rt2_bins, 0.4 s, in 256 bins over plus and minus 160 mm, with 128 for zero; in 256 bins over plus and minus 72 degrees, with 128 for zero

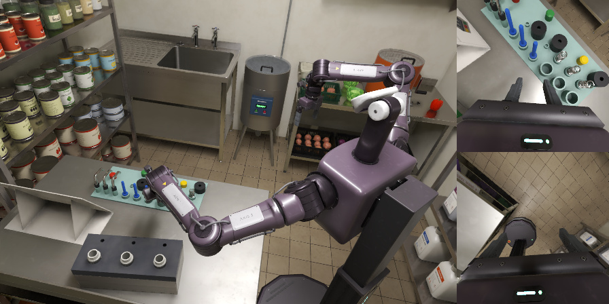R 484 -241 354, 0 0 -100, 0 -100 0, 110. L 594 497 135, 50 -2 -86, 0 -100 2, 43. Base. Camera -270 779 1109, 62 -47 -63, -57 -82 6

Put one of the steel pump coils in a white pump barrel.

0 128 128 128 128 128 128 0 182 79 112 129 123 110 155 128 128 128
